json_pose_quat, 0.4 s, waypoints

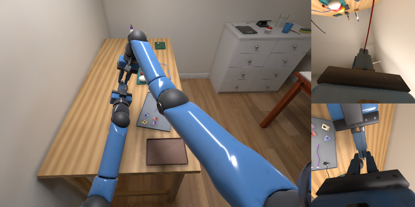R 739 37 250, 7 40 -91, 1 91 40, 22. L 738 49 223, 100 -5 6, 2 92 40, 1. Camera 110 -15 707, 69 -13 -72, -18 -98 0
{"right": {"position": [0.739, 0.037, 0.250], "rotation": [0.032, 0.014, 0.978, 0.206], "gripper": 0.022}, "left": {"position": [0.738, 0.049, 0.223], "rotation": [0.715, 0.155, 0.669, 0.131], "gripper": 0.001}}

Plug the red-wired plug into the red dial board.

{"right": {"position": [0.748, 0.026, 0.265], "rotation": [0.030, 0.024, 0.977, 0.211], "gripper": 0.030}, "left": {"gripper": 0.000}}
